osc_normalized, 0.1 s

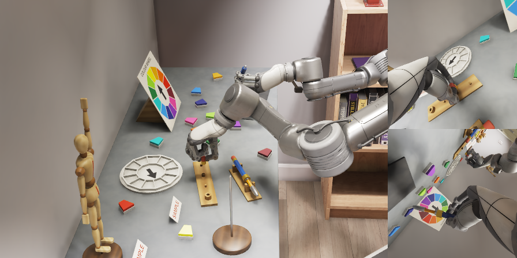R 691 -175 145, 93 -35 -6, 35 93 -8, 7, tips 17 38 134, 26 61 136, 6 60 135, -12 57 130. L 743 186 56, 0 1 -100, -96 -28 -1, 1, tips 18 -38 122, 19 -63 124, 7 -48 70, -11 -45 62. Base. Camera 400 1544 1025, 22 -82 -52, -97 -23 -5

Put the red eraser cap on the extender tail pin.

[0.000, 0.000, 0.000, 0.000, 0.000, 0.000, 1.00, 0.000, 0.000, 0.000, 0.000, 0.000, 0.000, 0.000, 0.000, 0.000, 0.000, 0.000, 0.000, 0.000, 0.000, 0.000, 0.000, 0.000, 0.000, 1.00, 0.000, 0.000, 0.000, 0.000, 0.000, 0.000, 0.000, 0.000, 0.000, 0.000, 0.000, 0.000, 0.000, 0.000, 0.000]
